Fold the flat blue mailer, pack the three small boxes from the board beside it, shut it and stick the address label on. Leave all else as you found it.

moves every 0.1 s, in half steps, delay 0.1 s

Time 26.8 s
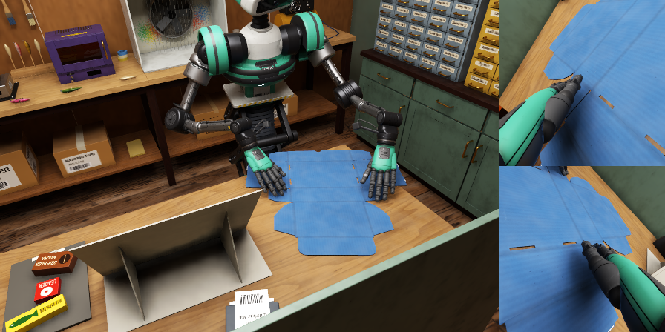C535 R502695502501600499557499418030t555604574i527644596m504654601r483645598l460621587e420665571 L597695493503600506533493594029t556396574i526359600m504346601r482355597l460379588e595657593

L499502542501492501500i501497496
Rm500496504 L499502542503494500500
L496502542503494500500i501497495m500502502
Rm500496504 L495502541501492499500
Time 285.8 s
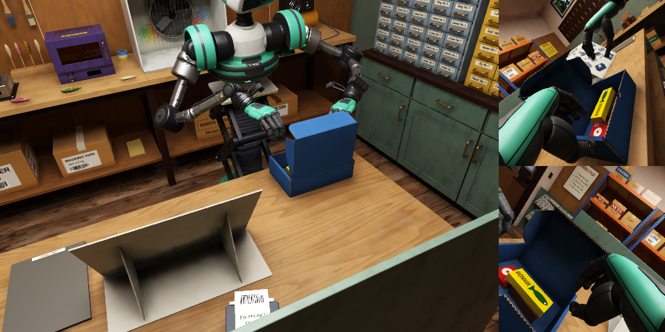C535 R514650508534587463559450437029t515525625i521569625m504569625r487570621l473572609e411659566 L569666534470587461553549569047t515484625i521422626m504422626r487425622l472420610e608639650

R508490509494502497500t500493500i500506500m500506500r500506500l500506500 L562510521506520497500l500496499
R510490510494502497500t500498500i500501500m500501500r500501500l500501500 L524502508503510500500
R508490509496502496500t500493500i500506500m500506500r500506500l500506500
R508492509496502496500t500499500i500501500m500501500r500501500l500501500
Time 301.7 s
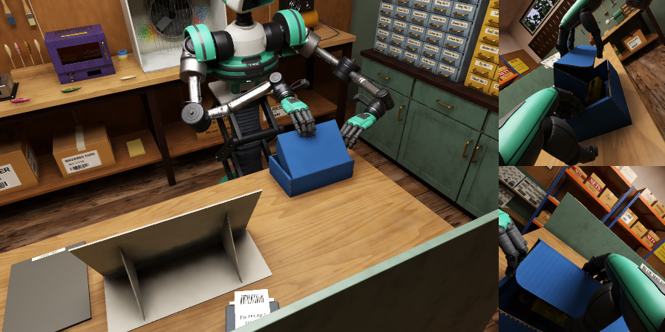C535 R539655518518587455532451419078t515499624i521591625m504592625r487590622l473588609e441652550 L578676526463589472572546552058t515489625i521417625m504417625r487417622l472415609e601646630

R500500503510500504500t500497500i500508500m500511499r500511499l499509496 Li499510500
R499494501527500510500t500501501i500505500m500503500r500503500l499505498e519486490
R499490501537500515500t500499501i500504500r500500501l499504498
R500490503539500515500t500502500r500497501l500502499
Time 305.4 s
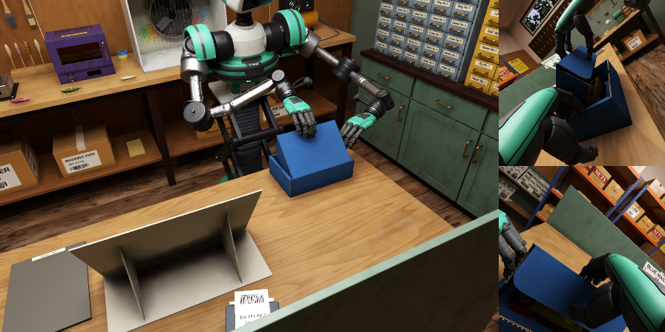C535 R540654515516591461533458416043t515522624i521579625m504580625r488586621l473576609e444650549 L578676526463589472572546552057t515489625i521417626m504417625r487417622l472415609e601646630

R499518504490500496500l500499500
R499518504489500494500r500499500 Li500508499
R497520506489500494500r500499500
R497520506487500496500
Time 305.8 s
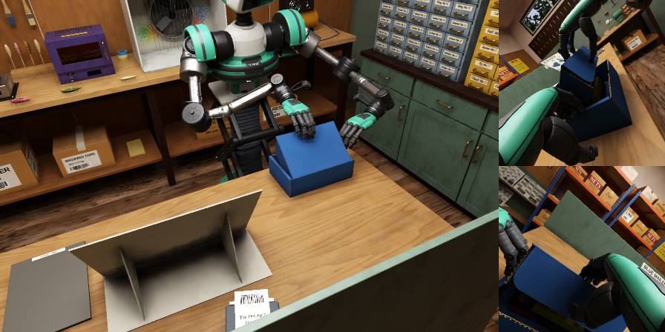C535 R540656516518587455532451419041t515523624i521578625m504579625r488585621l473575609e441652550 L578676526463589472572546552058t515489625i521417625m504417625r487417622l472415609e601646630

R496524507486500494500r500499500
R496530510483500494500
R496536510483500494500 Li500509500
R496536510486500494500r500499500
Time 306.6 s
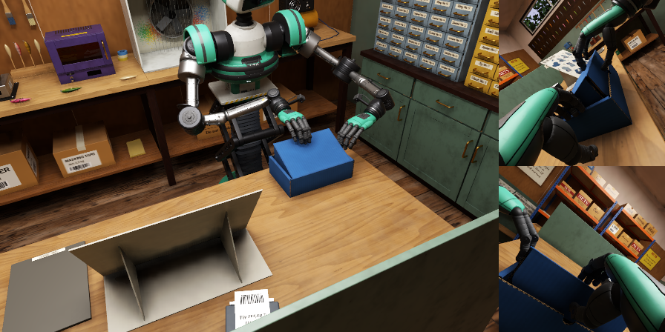C535 R538665520523579443529439426040t515524624i521578625m504578625r488583621l473575609e436657555 L578676526463589472572546552058t515489625i521417625m504417625r487417622l472415609e601646630

R499504504520500509500r500502500l500501500
R499504504521500507500i500499500r500501500 Li500509501
R499506504525500509500t500499500i500499500r500501500l500502500
R497508503531500512500t500498500i500499500m500500499r500502500l500502500
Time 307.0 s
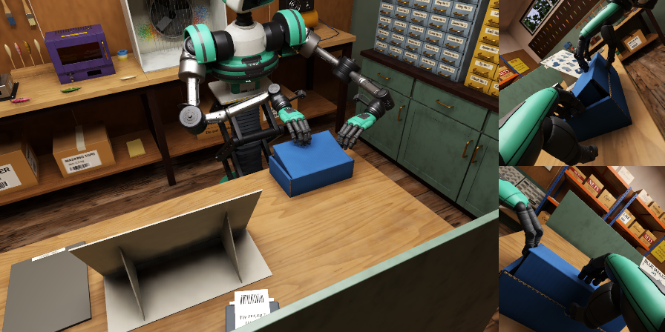C535 R538666522519587454532450420043t515523624i521580625m504580625r488585621l473576609e437656554 L578676526463589472572546552058t515489625i521417625m504417625r487417622l472415609e601645630

R499510501532500513500i500501500m500501500r500501500
R500514500534500515500t500499500i500499500m500499500r500497500l500499500 Li499509500
R501518499535500513500m500498500r500495500l500499500
R500522497532500513500t500501500m500497500r500495500
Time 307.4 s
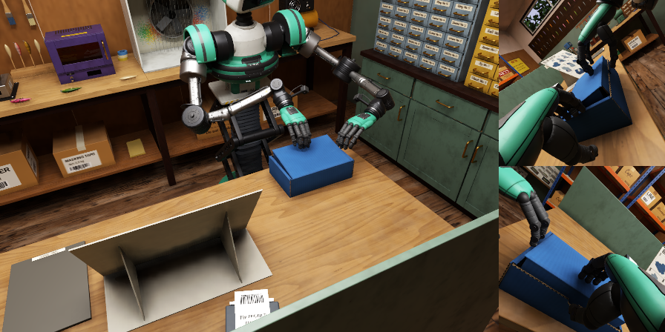C535 R537669524509597477536475410045t515521624i521581625m504582625r488584621l473577609e443655553 L578676526463589472572546552058t515489625i521417626m504417625r487417622l472415609e601645630

R500518497522500509500i500498500m500497500r500496500e511494495 Li500509499
Rr500497500
Ri500497500m500499500
R500502497m500498500
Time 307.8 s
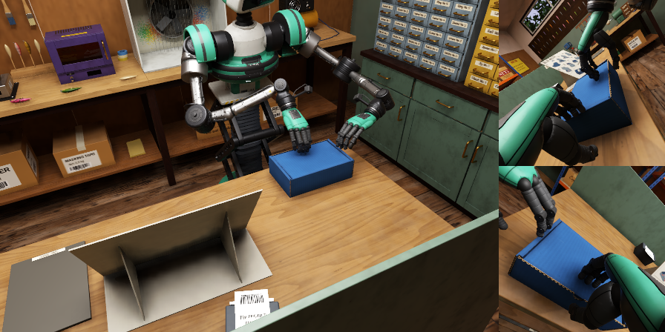C535 R537672524504599490537489408043t515522624i521580626m504579625r488579621l473576609e444654553 L578676526463589472572546552058t515489625i521417625m504417625r487417622l472415609e601646630

Ri500497499
hold
R501504496
R502504493
Ri500502501
R501504496
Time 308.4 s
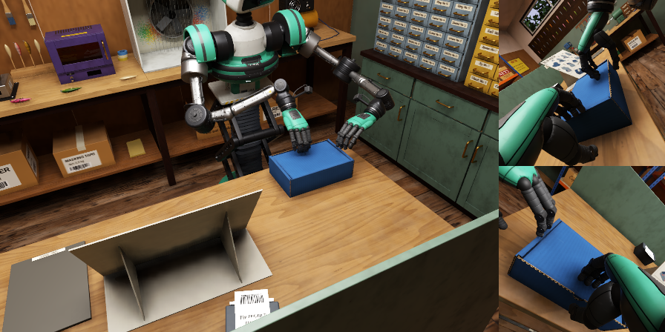C535 R537672524504599490537489408040t515522624i521577624m504576624r488579621l473576609e444654553 L578676526463589472572546552058t515489625i521417625m504417625r487417622l472415609e601645630

Ri500503501
Ri500504500
R501506496
R501510496i500505500
R501512496i500504501
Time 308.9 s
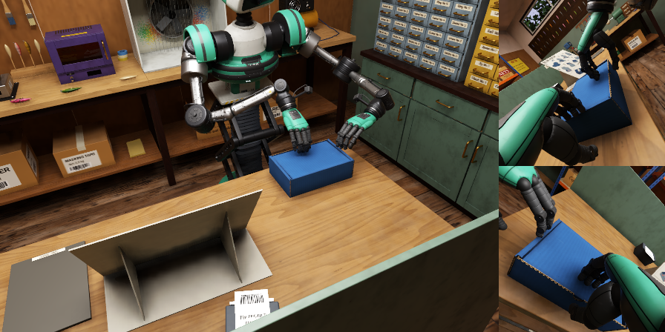C535 R537672524505599489537488408040t515522624i521578625m504576624r488579621l473576609e444654553 L578676526463589472572546552058t515489625i521417625m504417625r487417622l472415609e601646630

R500516497
hold
R500518497i500505501 L499522499i500508500
hold
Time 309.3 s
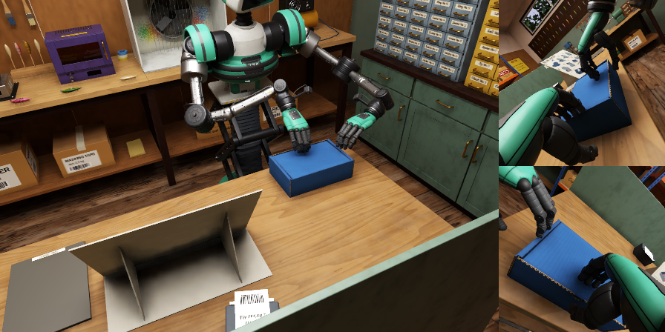C535 R537672524506599488537487408041t515522624i520578625m504577625r488579621l473576609e444654553 L578676526463589472572546552058t515489625i521417625m504417625r487417622l472415609e601645630

R501520496
hold
Ri501505500
Ri501506500 Li501509500
L499524499
Ri501506501
hold
Li501509500
Ri501506501
R500516494m500500501
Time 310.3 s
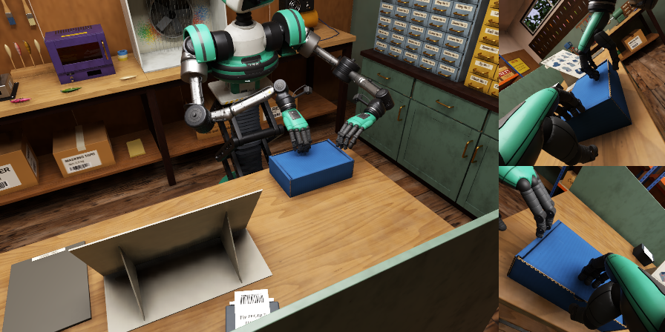C535 R537672524506599488537487408041t515522624i520579625m504577624r488579621l473576609e444655553 L578676526463589472572546552058t515489625i521417625m504417625r487417622l472415609e601646630

R500496494
R497472491t500499501i501500501m500499501r500497500l500499500 L497518497
R481456483496496499500i500496500m500495500r500495500 L497496497
R455456477487494493500i500490500l500499500 L499472499504498493500t500498500i500507500m500502501r500503500l500504500
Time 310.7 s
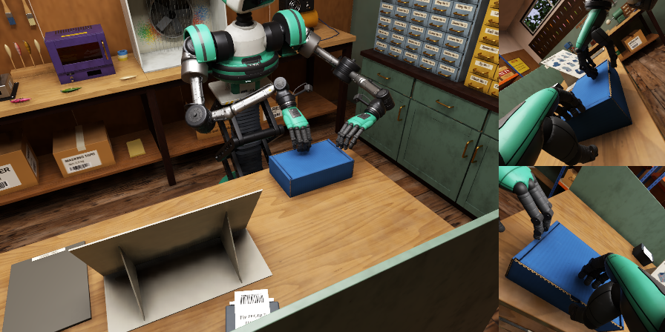C535 R536668523505599489537488408043t515521624i521581626m504577625r488577621l473576609e444654552 L578676526463589473572546552058t515489625i522417626m504417625r487417622l472415609e601646630

R428468466480492488500t501509499i500497499r500497500 L513446499509490489500t500496500i499506500m500504501r500505500l500507500
R413472462476490487500t500501500i500497499 L533432499512480486500i499506500m500505501r500505500
R405476459473488487500t500498500i500498500e364476517 L545430501514474483500t500496500m500505500r500505500l500506500
R406478457472488485500i500497500e359464527 L547436499514472483500t500496500i500506500m500506500r500505500l500507500
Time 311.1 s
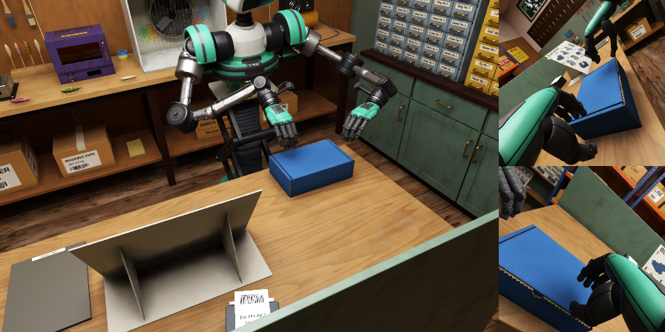C535 R522661515514596475541471414034t515525624i521575625m505573625r488573621l473575609e428652552 L583666526472593476569537562047t515486625i521427626m504421626r487422622l472421609e604641631

R406478457472488485500 L533460499510482487500t500496500i500506500m500506500r500505500
R406478457472488485500 L511486500t500495500i500506500m500506500r500505500l500506500
R405478456472488485500 Lt500494500i500506500m500506500r500505500l500505500
R410480459475488485500 Lt500494500i500506500m500506500r500505500l500505500
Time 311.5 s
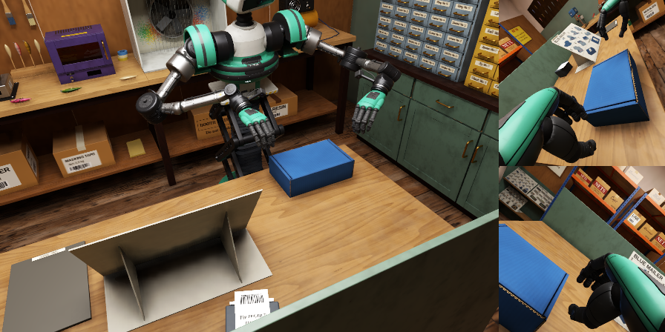C535 R500655504528585455544447428037t515521624i521573625m505572625r488573621l473575609e392639563 L588659526481596479565528571033t515480625i521435626m504429626r487429622l472430609e608634632

R444488476483492491500 Lt500494500i500506500m500506500r500505500l500505500
Lt500494500i500506500m500506500r500505500l500505500
R501500499 Lt500494500i500506500m500506500r500505500l500505500
Lt500493500i500506500m500506500r500505500l500505500
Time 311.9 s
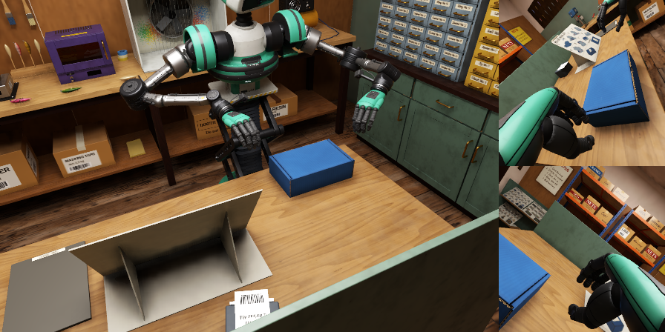C535 R493653501533580450545440433037t515521624i521573625m505572625r488573621l473575609e385631567 L588659526481596479565528571018t515473625i521442626m504437626r487435622l472436609e608634632

Lt500494499i500507499m500506499r500505500l500504500
Lt500493499m500506499r500505500l500505500
R499500501 Lt500494500i500503500m500506500r500505500l500505500
R499498504 Lt500496500m500505500r500505500l500505500
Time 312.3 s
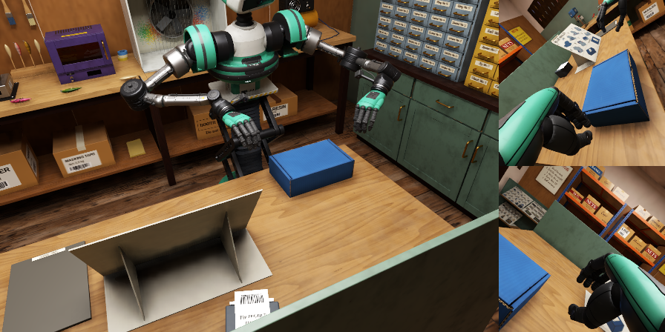C535 R493653501533580450545440433037t515521624i521573625m505572625r488573621l473575609e385632567 L588659526481596479565528571005t515466624i521449625m504444625r487441622l472442609e608634632

L500500500t500496500m500505500r500505500l500505500
R499500501 Lt500495500r500506500
Lt500495500
Lt500497500i500501500
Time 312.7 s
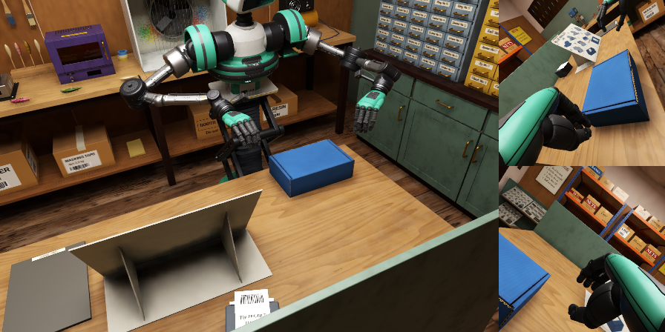C535 R493653502533580450545441433037t515521624i521573625m505572625r488573621l473575609e384631567 L588659526481596479565528571000t515461625i521449626m504449625r487447622l472447609e608634632

Lt501488495i500507497m500503498 B501500500
Lt502480491i499513494m500506497 B506502502
Lt502480491i499511495 B514505505
Lt502486495i499507497m500502499 B522507508
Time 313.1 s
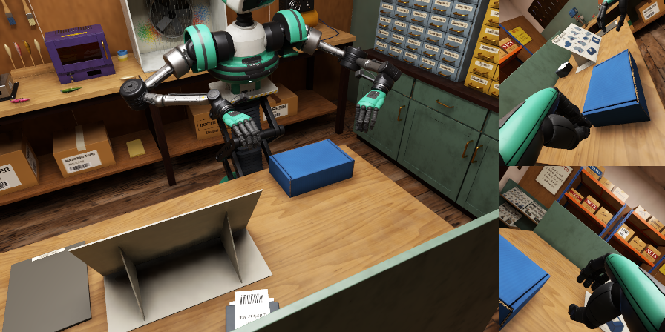C535 R495653500533580450545440434037t515521624i521573625m505572625r488573621l473575609e387631565 L590658525482596479565528571000t514457623i521451625m504452624r487449622l472447609e610634631

Lt502495498i500502499m501500500 B529509511
Lt501500499i500501499m500499500 B534511513
B537512514
L500500500 B537512514
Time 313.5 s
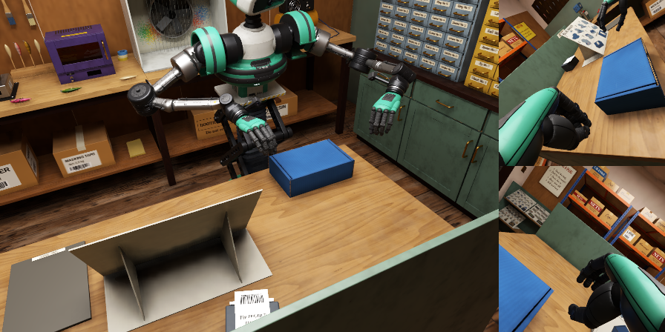C535 R510653489535580452548441435037t515521624i521573625m505572625r488573621l473575609e398631551 L604659517482596478562528573000t515458623i522449625m504450624r487449622l472447609e619634624

B534511513
B529510511
Lt500498500 B522507508
B514505505
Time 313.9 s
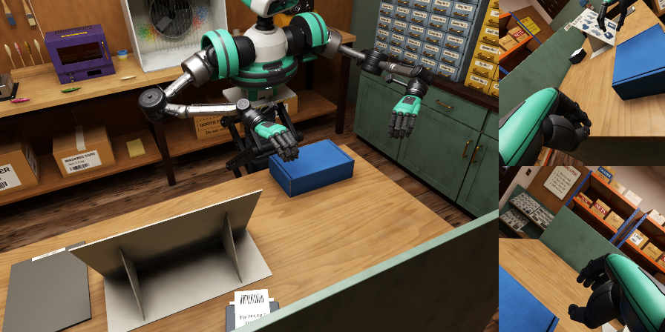C535 R524653480536581453550441437037t515521624i521573625m505572625r488573621l473575609e410631538 L617659511482596478560528575000t515459623i522449625m504450624r487449622l472447609e628634619

hold
B502501501
B501500501
B503500501
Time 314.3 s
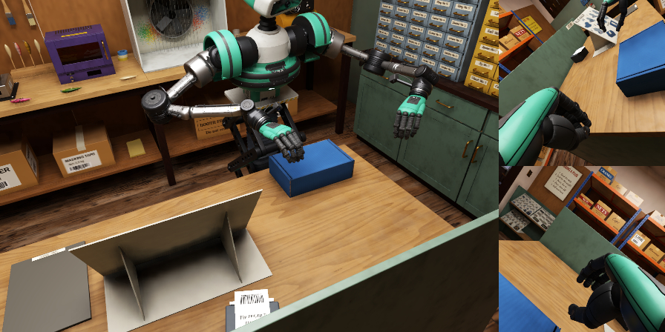C535 R525653479537580453550440437037t515521624i521573625m505572625r488573621l473575609e412631536 L618659511483596477559528575000t514459623i522449625m504450624r487449622l472447609e629634618

Lt501497499i499503499 B503501501
B504501501
B505502502
B506502502
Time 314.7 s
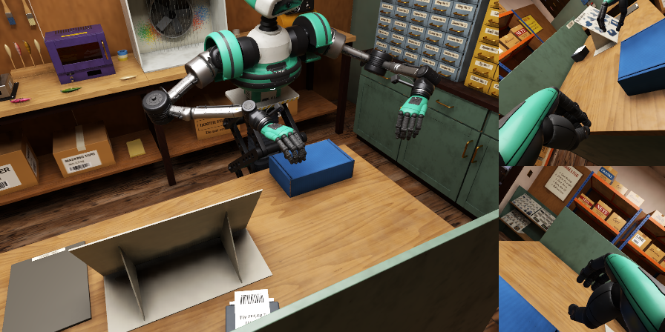C535 R527653478537580453550441437037t515521624i521573625m505572625r488573621l473575609e413631535 L620659510483596478559528576000t514458623i521449625m504450624r487449622l472447609e630635618

B506502502
B507502503
B508503503
B509503503
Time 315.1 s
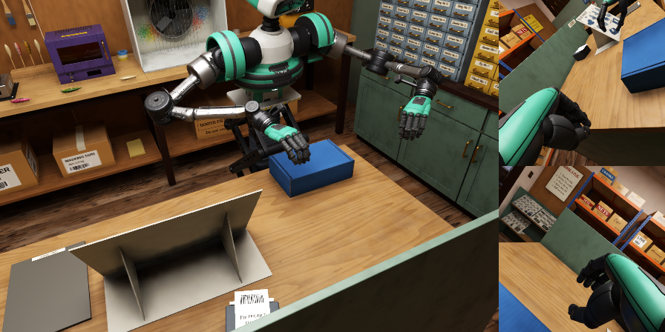C535 R530653476537580454551441438037t515521624i521573625m505572625r488573621l473575609e416631532 L623659509483596477558528576000t514458623i521449625m504450624r487449622l472447609e633634616

B509503503
B510503504
B510503504
B510503504
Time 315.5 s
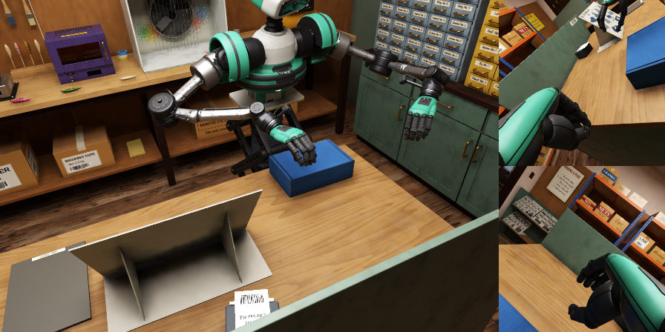C535 R535653473538580454551441438037t515521624i521573625m505572625r488573621l473575609e420631528 L627659507483596477557528577000t514458623i521449625m504450624r487449622l472447609e636634614

B510503504
B511503504
B511503504
B511504504
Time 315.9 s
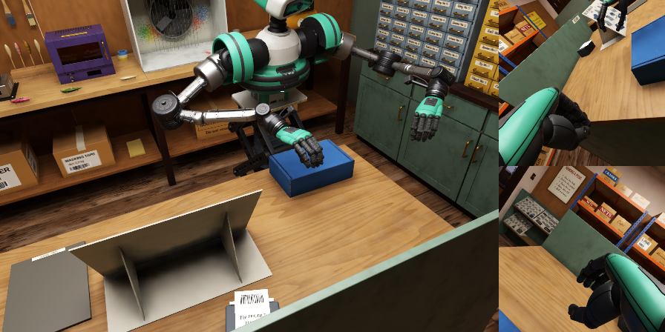C535 R539653471538580454552441439037t515521624i521573625m505572625r488573621l473575609e423631525 L631659505484596477557528577000t514458623i521449625m504450624r487449622l472447609e638634613

B511504504
B510503504
B510503504
B510503504
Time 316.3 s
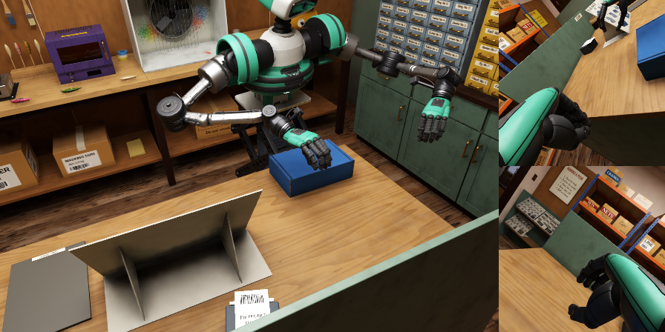C535 R544653468539580455553441439037t515521624i521573625m505572625r488573621l473575609e427631520 L636659503484596477556528578000t514458623i521449625m504450624r487449622l472447609e641634611

B510503503
B509503503
Lt500498499 B508503503
B507502503
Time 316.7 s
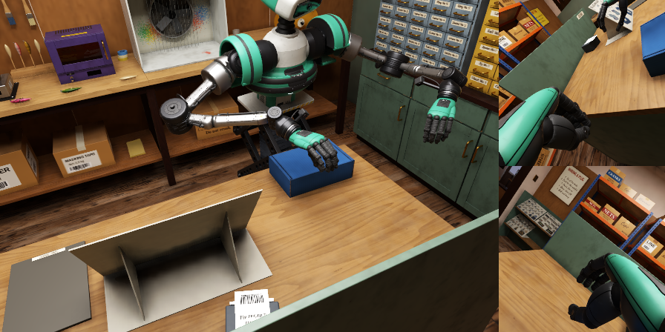C535 R549653465539580455553441440037t515521624i521573625m505572625r488573621l473575609e432631516 L640659501484596477555528579000t514458623i521449625m504450624r487449622l472447609e645634609

B507502503
B507502503
B506502502
B504502502
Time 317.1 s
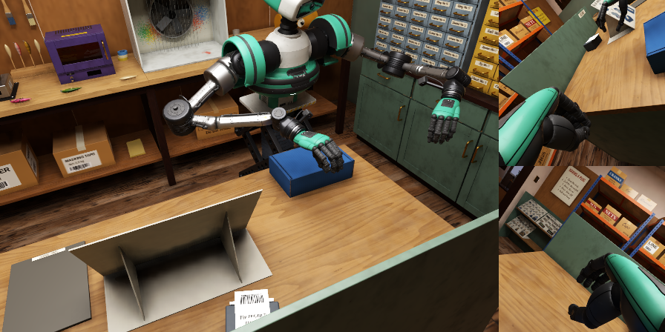C535 R552653463539580456554441440037t515521624i521573625m505572625r488573621l473575609e434631514 L642659500484596477554528579000t514459623i521449625m504450624r487449622l472447609e647634609

B503501501
B503501501
hold
hold
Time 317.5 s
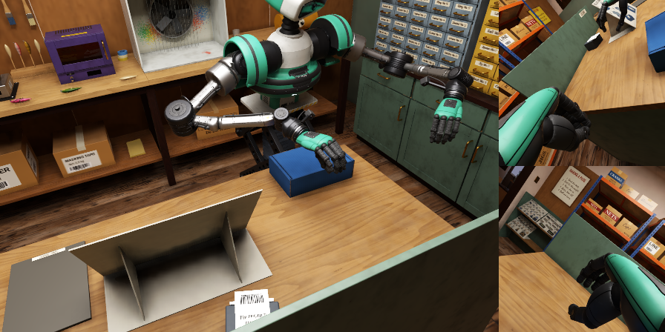C535 R553653462540580456554440440037t515521624i521573625m505572625r488573621l473575609e436631512 L644659500484596477554528579000t514459623i521449625m504450624r487449622l472447609e648634608

Lt501497500
hold
L499498501
hold
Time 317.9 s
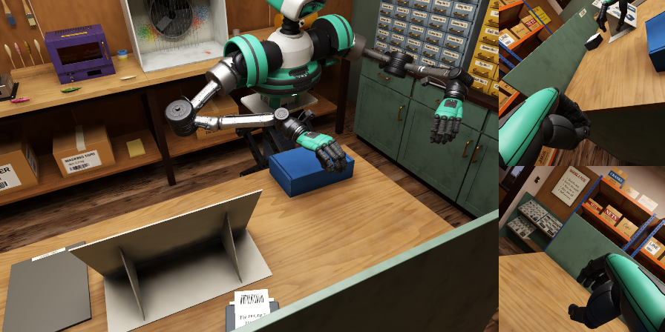C535 R553653462540580456554441440037t515521624i521573625m505572625r488573621l473575609e436631512 L644659500484596477554528579000t514458624i521449625m504450624r487449622l472447609e648634608

hold
hold
hold
hold
hold
hold
Lt501498499
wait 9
B500499501
B499491506
B498477515
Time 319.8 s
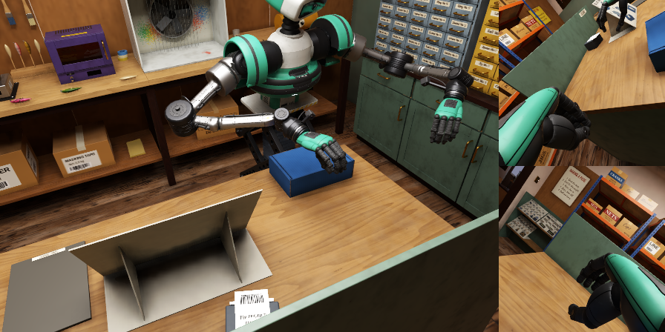C535 R553653462540580456554441441037t515521624i521573625m505572625r488573621l473575609e436631511 L644659500484596476554528579000t514458624i521449625m504450624r487449622l472447609e647634608

B498466523
B498462526
B498467523
B499478515
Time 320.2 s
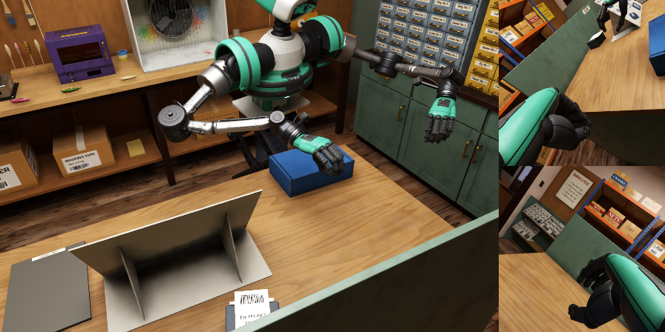C535 R550653458542580458557440444037t515521624i521573625m505572625r488573621l473575609e431631501 L638659501486596476550528582000t514458624i521449625m504450624r487449622l472447609e637634609

hold
hold
hold
hold
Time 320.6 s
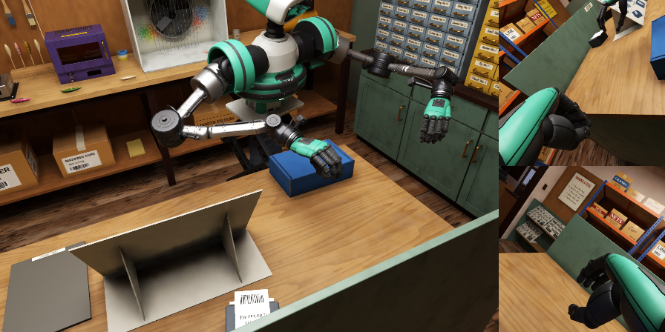C535 R550653457543581459559441445037t515521624i521573625m505572625r488573621l473575609e429631496 L637659502486596475547528583000t514458624i521449625m504450624r487449622l472447609e631634610

hold
hold
hold
hold
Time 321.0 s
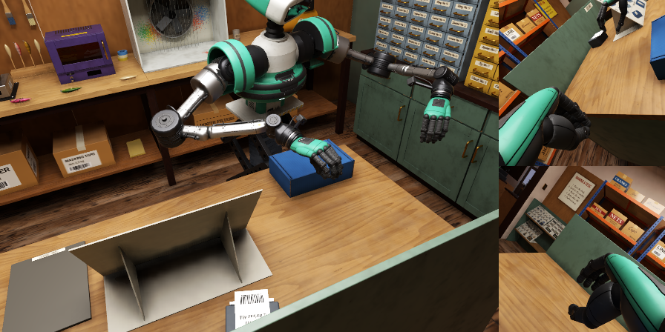C535 R549653456543580459559441445037t515521624i521573625m505572625r488573621l473575609e428631496 L636659502486596475547528583000t514458624i521449625m504450624r487449622l472447609e631634610

R492500489494514503500
R481500474489530505500
R478500468486536508500
R479500467486538508500
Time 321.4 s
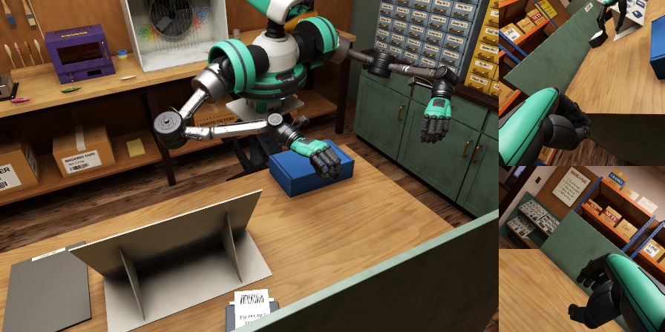C535 R546653453535579450553439441037t515521624i521573625m505572625r488573621l473575609e431636496 L636659502486596475547528583000t514458624i521449625m504450624r487449622l472447609e631634610

R479500467486538508500
R479500467484538507500
R479502467483536508500
R479502467484536510500
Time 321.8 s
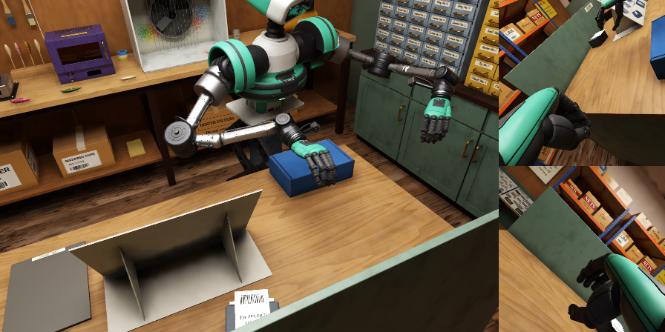C535 R541653445516574435539435435037t515521624i521573625m505572625r488573621l473575609e439645496 L637659502486596475547528583000t514458624i521449625m504450624r487449622l472447609e631634610

R479500464486538508500
R481500466486538508500e550526494
R481502466486538508500e548520492
R481502466484536507500
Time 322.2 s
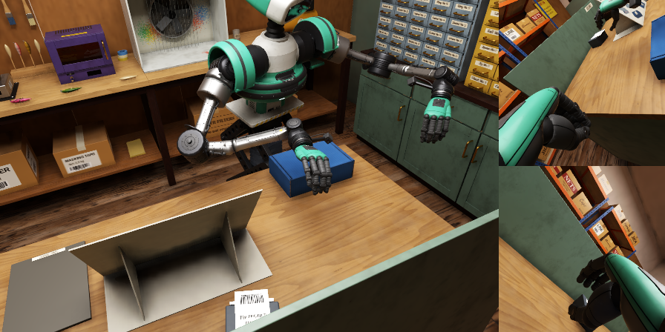C535 R536653438494568427525430433037t515521624i521573625m505572625r488573621l473575609e449651495 L637659502486596475547528583000t514458624i521449625m504450624r487449622l472447609e631634610

R479502464484536507500
R479500464484536510500
R479500464486536508500
R481500463486538508500
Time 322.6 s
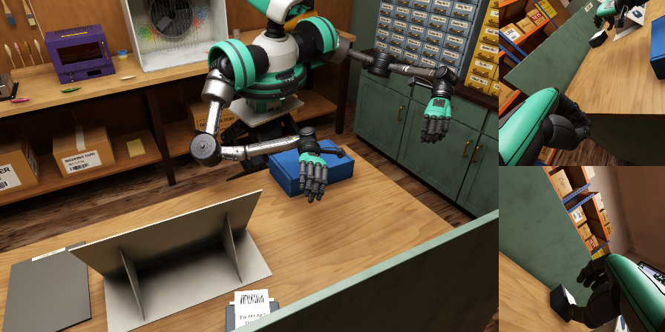C535 R531653430470559425512424436037t515521624i521573625m505572625r488573621l473575609e459654495 L636659502486596475547528583000t514458624i521449625m504450624r487449622l472447609e631634610

R481502463486538508500
R481502463486536508500
R478502460484534507500
R474502459487530507500
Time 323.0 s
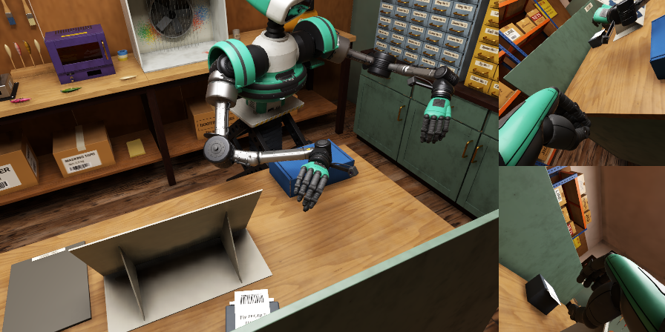C535 R527653423450550429501419442037t515521624i521573625m505572625r488573621l473575609e468655494 L637659502486596475547528583000t514458624i521449625m504450624r487449622l472447609e631634610

R463508453493520504500e518504502
R452514444
R445520440
R443516438
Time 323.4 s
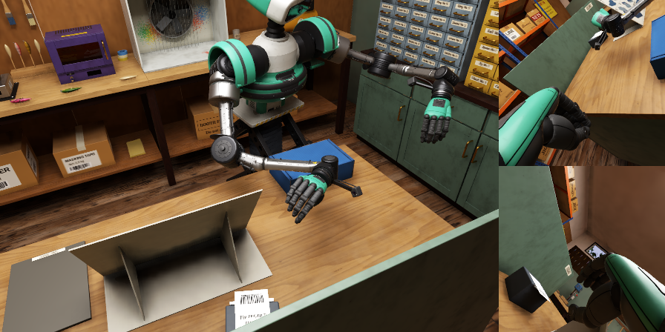C535 R519655413438545435495415447037t515521624i521573625m505572625r488573621l473575609e472655494 L637659502486596475547528583000t514458624i521449625m504450624r487449622l472447609e631634610

R446518438
R446516438
R447516440
R449516444
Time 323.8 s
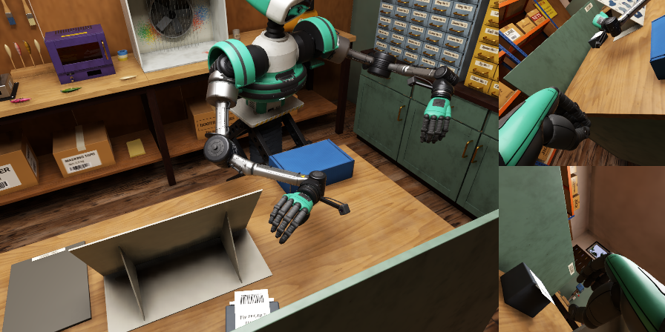C535 R506659398439545435495415447037t515521624i521573625m505572625r488573621l473575609e466653492 L637659502486596475547528583000t514458624i521449625m504450624r487449622l472447609e631634610

R468510464
R488502487
hold
hold
